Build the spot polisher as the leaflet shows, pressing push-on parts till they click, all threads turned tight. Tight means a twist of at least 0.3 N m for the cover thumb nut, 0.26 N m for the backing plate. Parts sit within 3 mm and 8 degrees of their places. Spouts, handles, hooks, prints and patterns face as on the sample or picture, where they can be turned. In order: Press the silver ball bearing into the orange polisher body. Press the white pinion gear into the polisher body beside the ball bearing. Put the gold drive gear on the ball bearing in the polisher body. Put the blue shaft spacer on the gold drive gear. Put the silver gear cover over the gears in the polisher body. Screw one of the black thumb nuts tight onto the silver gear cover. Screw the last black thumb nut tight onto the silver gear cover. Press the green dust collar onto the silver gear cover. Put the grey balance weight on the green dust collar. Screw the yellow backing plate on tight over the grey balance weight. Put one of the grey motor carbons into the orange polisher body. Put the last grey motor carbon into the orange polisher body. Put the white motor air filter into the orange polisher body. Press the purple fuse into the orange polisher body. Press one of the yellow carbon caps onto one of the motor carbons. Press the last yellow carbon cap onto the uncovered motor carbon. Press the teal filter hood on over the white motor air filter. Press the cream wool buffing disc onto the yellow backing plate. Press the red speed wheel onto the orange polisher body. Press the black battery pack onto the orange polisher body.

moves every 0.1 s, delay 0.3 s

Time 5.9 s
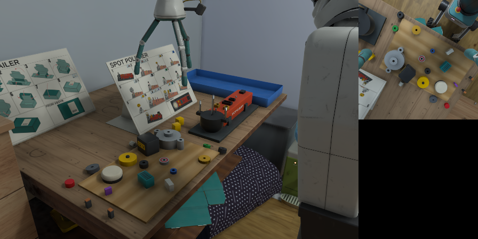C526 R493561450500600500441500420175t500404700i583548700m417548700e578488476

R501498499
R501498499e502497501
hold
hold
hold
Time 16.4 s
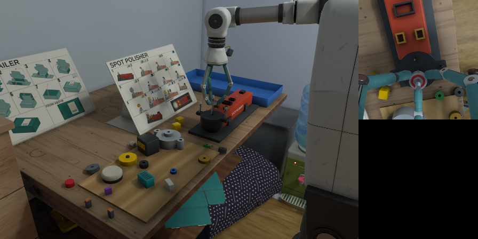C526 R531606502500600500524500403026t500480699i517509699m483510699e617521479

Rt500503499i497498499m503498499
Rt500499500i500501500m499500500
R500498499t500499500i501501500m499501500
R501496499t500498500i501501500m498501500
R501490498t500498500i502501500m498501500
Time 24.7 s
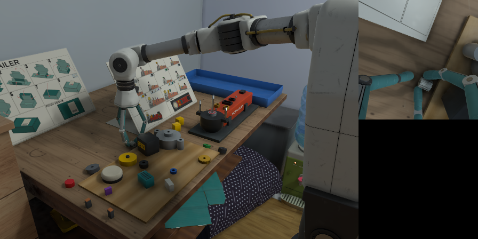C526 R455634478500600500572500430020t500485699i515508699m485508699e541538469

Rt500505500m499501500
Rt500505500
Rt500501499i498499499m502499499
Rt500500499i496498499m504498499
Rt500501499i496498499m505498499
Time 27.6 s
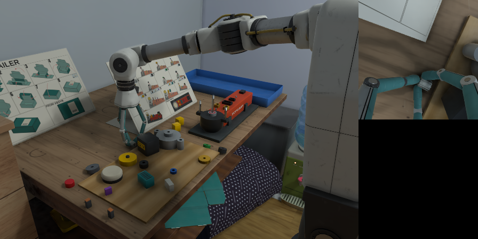C526 R455634478500600500572500430009t500496699i513506699m487506699e541538469

R518460484516513500500
R525471480520517500500
R529484477522518501500
R529491476523519502500
R528495476523518503500
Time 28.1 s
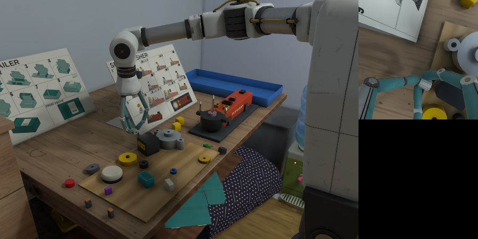C526 R459619475501599514563510423009t500496699i513506699m487506699e545528473

R527497477523518504500i496499499
R527498478523518506500m503499499
R527499478523517507500
R527500478524516509500
R527502478524515509500e470503480
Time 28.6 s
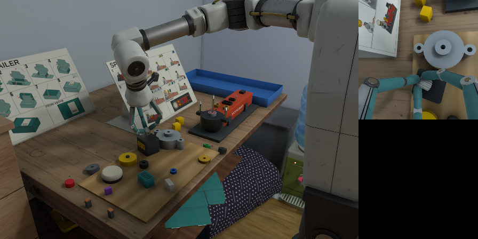C526 R472615468505588546539541418009t500496699i513506699m487506699e544521473

R529504477524515511500e463497474
R529508477524514511500e459500468
R527519479524512512500e461517466
R523529483522511512500e467535466
R515533488516507509500
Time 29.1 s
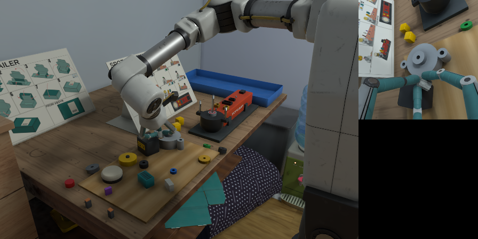C526 R485615460508567574513572432009t500496699i513506699m487506699e532522465

R508529494509504506500
R503518498504502503500
R501509499
hold
hold
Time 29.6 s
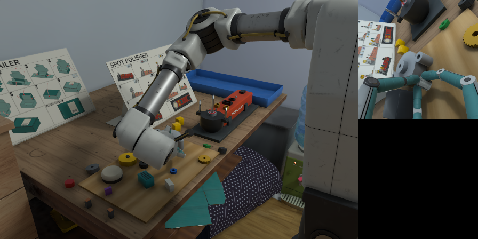C526 R492626456510547587495588453009t500496699i513506699m487506699e519533452

hold
R500500499
R500502499
R500503499
R500503498
R500503498
R500503498
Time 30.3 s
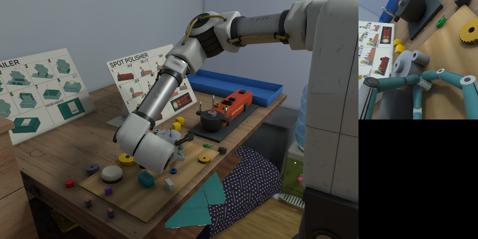C526 R492628456510547588494588453009t500496699i513506699m487506699e519536451

R500502498
R500501496
R500500494
R500500494
R500500494
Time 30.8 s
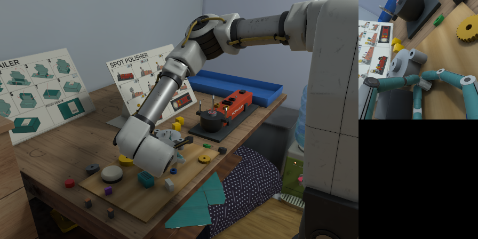C526 R492629456510547588494588453009t500496699i513506699m487506699e519537451

R500500494
R500500494
R500500495
R500500496
hold
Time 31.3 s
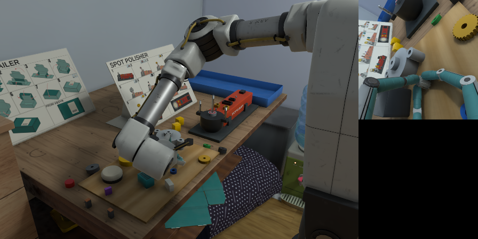C526 R492630454510547588494588453009t500496699i513506699m487506699e518538450

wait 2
R500499499i498500500m503500500
R500498499i499500500m501500500
Rt500499500i501500500m499500500
Rt500498500i501501500m499501500
Rt500497500i502501500m498501500
Rt500497500i502502500m498502500
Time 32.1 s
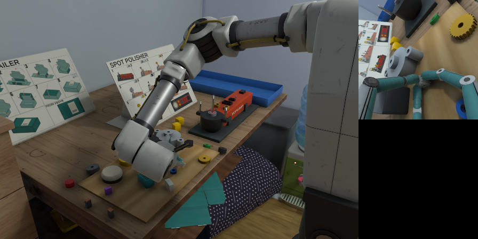C526 R492630452510547588494588453010t500495699i513506699m487505699e517538449

Rt500491500i505504500m495504500
Rt500488501i506505500m494505500
Rt500490501i503503500m497503500
Ri500501500m501501500
R501494499i498499500
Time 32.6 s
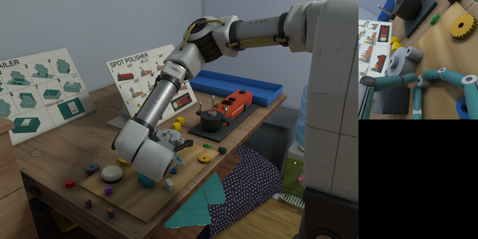C526 R492630452510547588494588453019t500489699i516508699m483508699e517538449

R501485499498500500500
R500478499493500500500i499500500
R500479500487500501500
R501483502482500502500
R501487502479500502500
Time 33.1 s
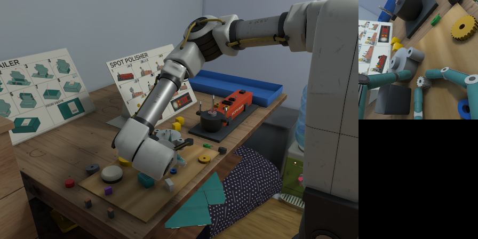C526 R492627452510548587494587452029t500480700i518510699m481511699e519535451

R501488502478500502500
R500488502478500502500
R500489502478500502500
R500489503479500502500
R501491504479500502500
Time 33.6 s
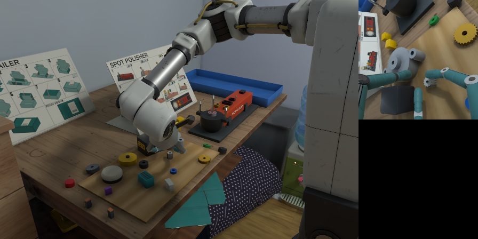C526 R492623452508569572492572432029t500480700i518511699m481511699e529526463

R501491504478500502500e545491523
R501492504478500503500
R501494505478500503500
R501498506478500503500
R501502506478500502500
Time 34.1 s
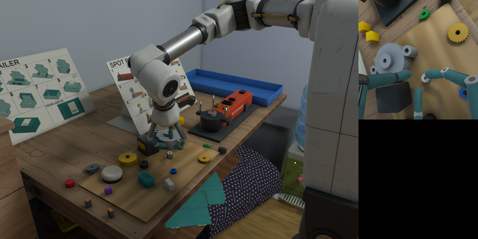C526 R492620452506589545490546412029t500480700i518511699m482511699e548521475

R500505505479500502500
R500508504481500502500
R500509503485500502500
R500506501
hold
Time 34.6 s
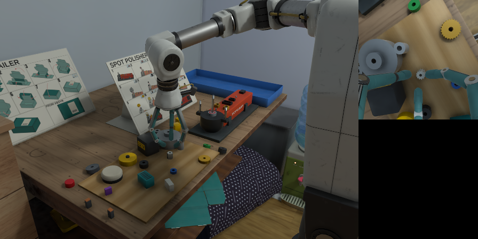C526 R492620453502599513489514402029t500480700i518511699m482511699e567523481

hold
hold
hold
hold
R501499498
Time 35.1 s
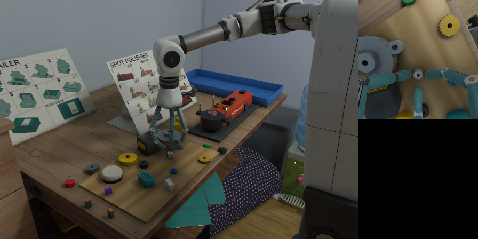C526 R492623453500600500489500401029t500480700i518511699m482511699e572526482

R501500498
hold
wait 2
R500506499
R499514499
R499518499
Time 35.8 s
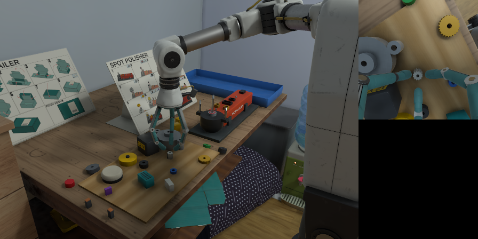C526 R492624453500600500489500401029t500480700i518511699m482511699e572526482

R499517499t500503500i498499500m502499500
R500510499t500506500i496498500m504498500
R501505498i496498500m504498500
Rt500506500i496498500m504498500
Rt500506500i496498500m504498500
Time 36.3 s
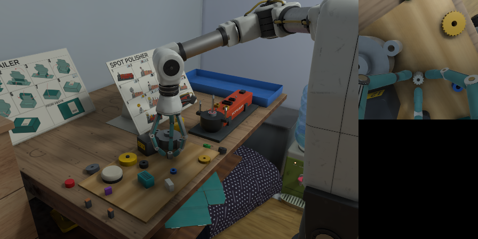C526 R492630453500600500489500401024t500483700i516510699m483510699e571529481

Rt500506500i496497500m504498500
Rt500501500i496497500m500499500
Rt500504498i496497498m505497498
R500499499t500508496i491495496m510494496
Rt500512495i487492494m515492494
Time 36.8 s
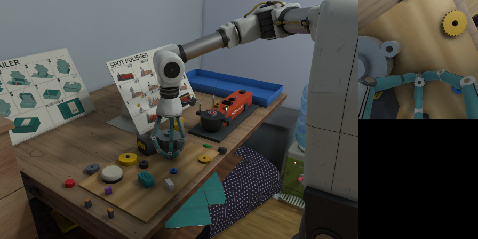C526 R492631453500600500489500401014t500490700i512507700m487508700e571529481

hold
R499499499t500509497m514491494
Ri487493495
Ri487494495
R500498499
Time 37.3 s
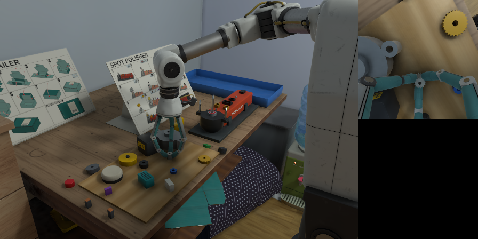C526 R492631453500600500489500401011t500492698i511506699m488508699e571529481

hold
hold
R501488499m515493495
R502476501
R509464510e519481505
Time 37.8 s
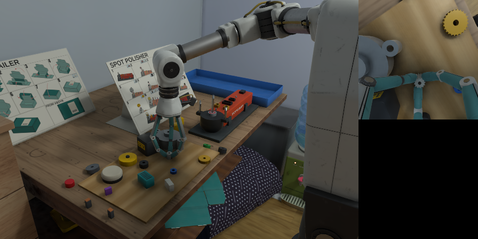C526 R492631453500600500489500401011t500491699i511507699m487507699e571529481

R518460520
R526461532
R531465539
R533467543
R534468543i486494495m516492494
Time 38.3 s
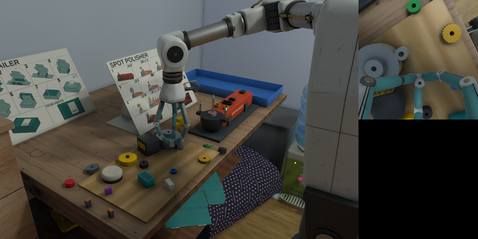C526 R495619458500600500489500401011t500492698i511507699m488507699e576524483

R535468544
R535469543
R535469544
R534468543
R534469543e532492494
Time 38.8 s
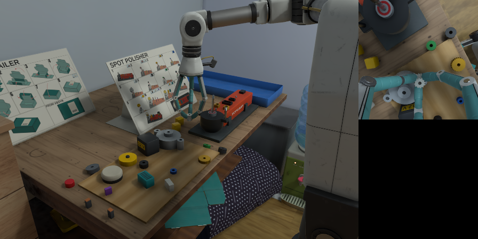C526 R510605477500600500489500401011t500492698i510507699m488507699e596519483

R534468543
R535469544
R534473542t500508498m516493494
R528494534
R520518524
